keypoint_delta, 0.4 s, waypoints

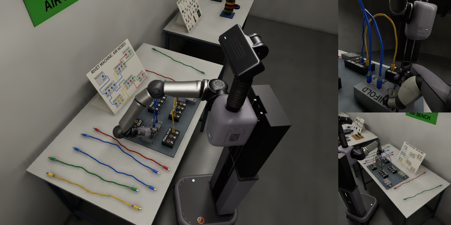R -54 1054 783, 39 68 62, 92 -24 -32, 15, tips 14 20 91, 14 59 92, 6 37 62, -8 34 56. Base. Camera 1118, 3 76 65, 100 -4 0

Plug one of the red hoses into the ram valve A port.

R527332512422531476436545488t500500500i500500500m500500500r500500500 B500500500
